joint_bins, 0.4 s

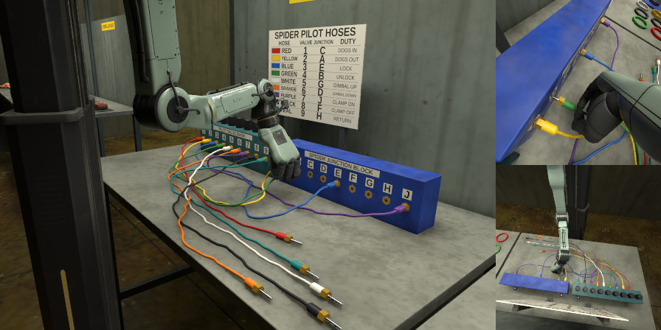R joints -37 -3 101 -19 -93 107, 435 199 53, 3 38 -92, 36 -87 -34, 0, tips 22 50 129, 24 70 130, 8 52 88, -14 48 78. Torso joints 813. Base. Camera 69 -822 415, 24 93 -29, 97 -25 0

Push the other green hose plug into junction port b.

130 138 117 128 129 126 0 129 135 124 130 122 124 128 128 124 128 128 125 128 128 128 128
